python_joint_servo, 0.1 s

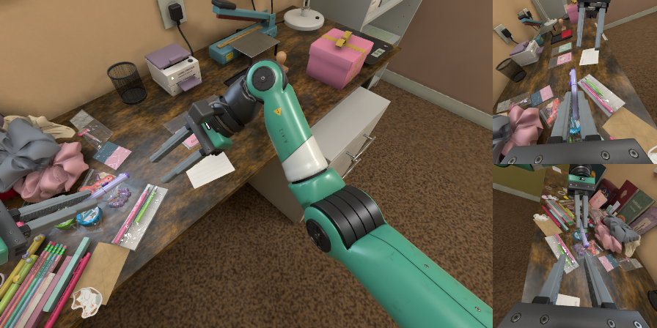R joints 4 66 55 -123 100 -82, 552 -41 103, 18 82 -55, 95 0 32, 35. L joints 11 64 55 -123 97 -77, 573 102 85, 30 -79 -54, -95 -20 -25, 11. Torso joints 70. Base. Camera 260 -39 466, 48 -31 -82, -54 -84 0
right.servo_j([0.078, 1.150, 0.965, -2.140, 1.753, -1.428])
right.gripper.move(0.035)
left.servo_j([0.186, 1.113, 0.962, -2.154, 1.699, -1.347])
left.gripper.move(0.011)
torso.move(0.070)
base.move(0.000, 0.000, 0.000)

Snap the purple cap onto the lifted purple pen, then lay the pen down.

right.servo_j([0.096, 1.141, 1.015, -2.125, 1.787, -1.402])
left.servo_j([0.259, 1.073, 1.053, -2.176, 1.692, -1.191])
left.gripper.move(0.000)
